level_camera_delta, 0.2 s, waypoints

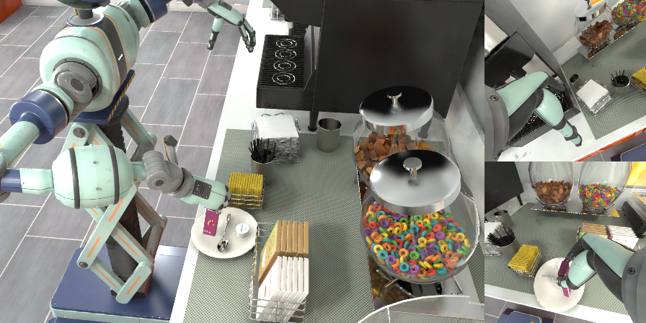R -70 801 828, 1 86 52, 97 11 -21, 17, tips 15 24 124, 15 69 126, 6 43 71, -10 40 63. L -35 626 1283, 1 100 0, -99 1 11, 96, tips 15 12 123, 21 -106 124, 4 -106 125, -13 -107 122. Camera 947, 0 64 77, 100 0 0

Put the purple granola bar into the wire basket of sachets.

R512485484504519503485t500504499i500496499m500500500r500500501 L500500500
